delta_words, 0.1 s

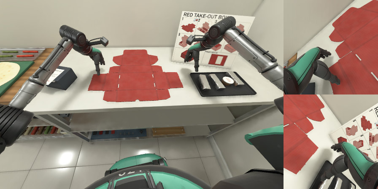R 294 337 480, 16 98 -13, -15 15 98, 96, tips 15 -12 123, 21 106 124, 4 106 125, -13 107 122, -28 104 102. L -231 363 470, 2 100 -10, 5 -10 -99, 93, tips 15 8 124, 21 -100 126, 4 -102 125, -12 -102 122, -28 -101 104. Base. Head -11 46. Camera 429, 2 79 61, 100 -2 0

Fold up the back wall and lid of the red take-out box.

R left 45 down 17 away 7 tipaway 2 cw 3 tipleft 5 L right 0 close 1t500499500i500498500m500500500r500499500l500500500 E499500
